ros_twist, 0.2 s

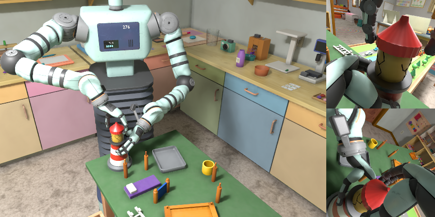R 450 -63 917, -1 -1 -100, 60 80 -2, 63, tips 13 2 104, 18 77 105, 4 77 106. L 453 -59 831, -8 -82 -57, -100 10 0, 56, tips 13 -5 104, 18 -73 105, 3 -75 105. Base. Camera 1353 -95 1512, -85 20 -49, 23 97 1

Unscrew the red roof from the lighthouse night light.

right_twist: {linear: {x: 0.006, y: 0.001, z: 0.001}, angular: {x: 0.02, y: -0.02, z: -1.96}}
right_gripper: {position: 0.063}
right_thumb: {thumb_x: 0.000, thumb_y: 0.000, thumb_z: 0.000}
right_index: {index_x: 0.000, index_y: 0.000, index_z: 0.000}
right_middle: {middle_x: 0.000, middle_y: 0.000, middle_z: 0.000}
left_twist: {linear: {x: 0.000, y: 0.000, z: 0.000}, angular: {x: 0.00, y: 0.00, z: 0.00}}
left_gripper: {position: 0.041}
left_thumb: {thumb_x: 0.010, thumb_y: -0.094, thumb_z: -0.034}
left_index: {index_x: -0.003, index_y: 0.064, index_z: -0.016}
left_middle: {middle_x: 0.002, middle_y: 0.038, middle_z: -0.009}
cmd_vel: {linear: {x: 0.000, y: 0.000}, angular: {z: 0.00}}
